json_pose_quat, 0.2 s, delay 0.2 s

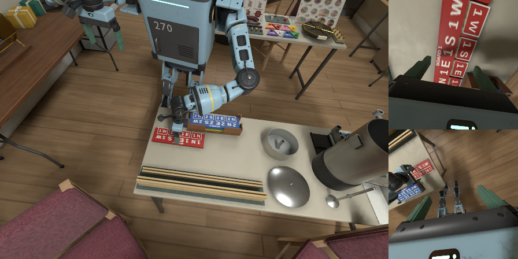R 409 -140 449, 0 0 -100, 0 -100 0, 110. L 451 160 51, 0 0 -100, -98 -19 0, 102. Base. Camera 923 343 833, -55 -12 -83, -30 95 6
{"right": {"position": [0.409, -0.140, 0.449], "rotation": [0.001, -1.000, 0.000, 0.000], "gripper": 0.110}, "left": {"position": [0.451, 0.160, 0.051], "rotation": [0.000, -0.770, 0.638, -0.003], "gripper": 0.102}, "base": [0.000, 0.000, 0.000]}

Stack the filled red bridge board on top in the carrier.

{"left": {"position": [0.451, 0.160, 0.025], "rotation": [-0.004, -0.770, 0.638, 0.006]}}
